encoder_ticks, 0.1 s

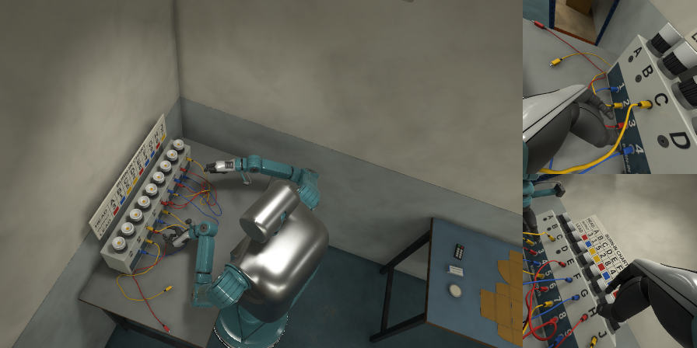R joints 22 49 -24 121 54 -27 -18, 518 -169 247, 65 29 -70, 39 66 64, 13, tips 15 27 124, 16 66 126, 6 44 74. L joints 21 8 -49 104 141 103 1, 487 145 108, 93 2 -36, 21 -84 50, 14, tips 16 -27 125, 15 -67 125, 6 -44 74. Torso joints 349. Base. Camera -124 552 1726, 25 -50 -83, -77 -62 14
2298,2607,1774,3422,2661,1739,1840,13,15,27,124,16,66,126,6,44,74,2284,2134,1486,3226,3657,3216,2057,14,16,-27,125,15,-67,125,6,-44,74,349,0,0,2048

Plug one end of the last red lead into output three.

2298,2606,1774,3422,2659,1737,1841,13,15,27,125,15,66,126,6,44,74,2230,2288,1438,3414,3680,3152,2035,13,16,-27,125,16,-67,125,6,-43,74,349,0,0,2048
